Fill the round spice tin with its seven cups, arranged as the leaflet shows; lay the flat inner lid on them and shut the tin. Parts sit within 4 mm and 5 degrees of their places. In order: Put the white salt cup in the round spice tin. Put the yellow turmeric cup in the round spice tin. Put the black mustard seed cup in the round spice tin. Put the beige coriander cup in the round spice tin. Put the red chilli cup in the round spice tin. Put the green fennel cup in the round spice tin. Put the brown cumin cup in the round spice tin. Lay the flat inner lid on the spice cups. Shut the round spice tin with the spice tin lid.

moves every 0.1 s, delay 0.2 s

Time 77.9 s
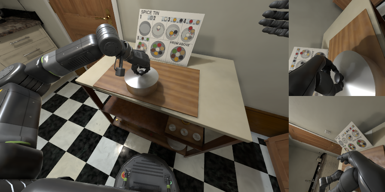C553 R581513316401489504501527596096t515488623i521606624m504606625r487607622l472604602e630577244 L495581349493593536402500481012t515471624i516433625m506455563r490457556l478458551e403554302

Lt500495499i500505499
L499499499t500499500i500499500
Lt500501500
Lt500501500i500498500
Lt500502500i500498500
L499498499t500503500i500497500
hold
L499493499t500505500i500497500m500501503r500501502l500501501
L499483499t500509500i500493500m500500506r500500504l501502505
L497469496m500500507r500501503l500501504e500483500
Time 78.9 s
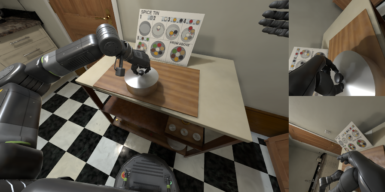C553 R581513316401489504501527596096t515488623i521606624m504606625r487607622l472604602e630577244 L495581349493593536402500481018t515475624i515429625m506455563r490457556l478458551e403554303

L494458488m500500506r500502506l501502504e498477498
L489454477t500503500m500501505r500502505l500501504e492476494
L485459466m500501504l501501504
L483467464r500500502l500499503
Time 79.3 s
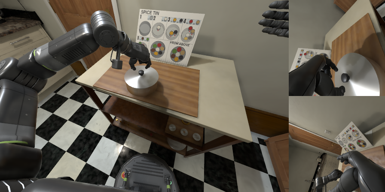C553 R581513316401489504501528596096t515488623i521606624m504606625r487607622l472604602e630577244 L494571347493593536402500481029t515483624i515422625m506456570r490458560l478460555e403548302

L486476470r500500502l501500502
L491485481l500500501
L496493491
hold
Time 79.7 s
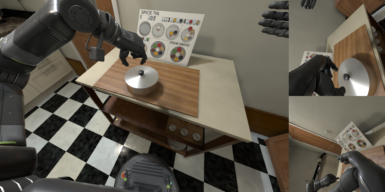C553 R581513316401489504501527596096t515488623i521606624m504606625r487607622l472604602e630577244 L489558335493593537402500481030t515485624i515422625m506457574r490460565l478461559e398542299

L499499499
hold
hold
hold
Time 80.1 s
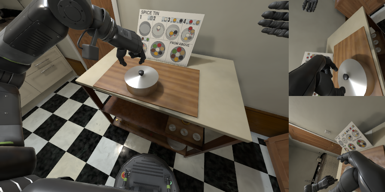C553 R581513316401489504501528596096t515488623i521606624m504606625r487607622l472604602e630577244 L488556333493593536402500481030t515485624i515422625m506457574r490460566l478461559e398541298

hold
hold
hold
hold
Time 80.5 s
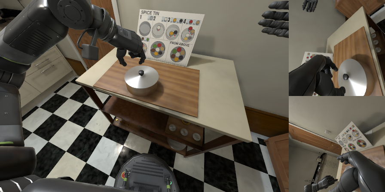C553 R581513316401489504501527596096t515488623i521606624m504606625r487607622l472604602e630577244 L488556333493593536402500481030t515485624i515422625m506457574r490460566l478461559e398541298

hold
hold
hold
hold
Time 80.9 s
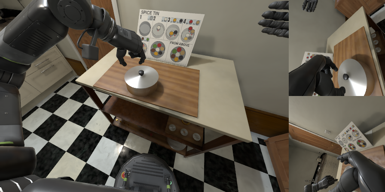C553 R581513316401489504501528596096t515488623i521606624m504606625r487607622l472604602e630577244 L488556333493593536402500481030t515485624i515422625m506457574r490460566l478461559e398541298

done
